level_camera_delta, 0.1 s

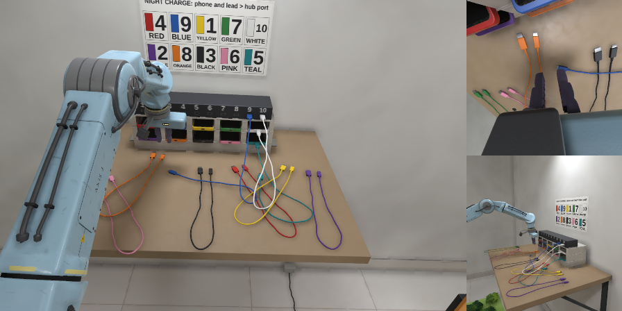R -190 508 823, 0 99 14, 100 0 -5, 19. Camera 609, 3 56 83, 100 -5 0

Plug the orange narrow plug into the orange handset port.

R499503501502501500500
